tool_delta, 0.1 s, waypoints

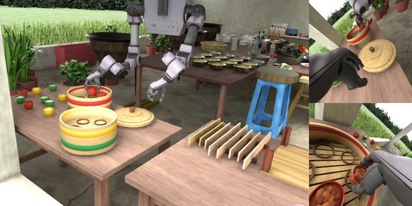R -377 587 1759, 0 100 0, -99 0 14, 52, tips 15 13 124, 23 80 125, 5 80 126, -12 42 56, -28 40 51. L 41 524 1472, 0 100 2, 95 0 -30, 32, tips 15 -23 124, 23 -71 125, 5 -70 125, -11 -40 66, -27 -38 59. Base. Camera 711, 2 35 94, 100 -5 0

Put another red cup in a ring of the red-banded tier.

R499501501500500500486t502514498i500493499m500493498r500500500l500499501 L500500500499498500501t500500500i500500500m500499500r500500499l500500500 B500500500
